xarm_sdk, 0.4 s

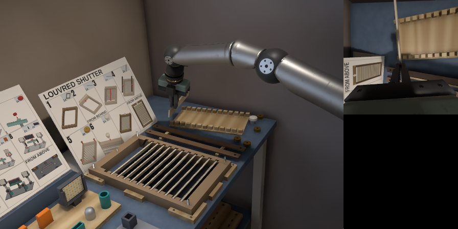R 802 -153 905, 21 -18 -96, -97 -19 -18, 5. Base. Camera 118 818 1459, 52 -72 -45, -83 -55 -8
arm.set_servo_cartesian([802.2, -152.7, 905.1, -169.7, -12.2, -81.0])
arm.set_gripper_position(37)
base.move(0.0, 0.0, 0.0)

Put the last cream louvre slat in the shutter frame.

arm.set_servo_cartesian([796.3, -60.8, 906.6, -166.4, -14.6, -83.6])
arm.set_gripper_position(0)
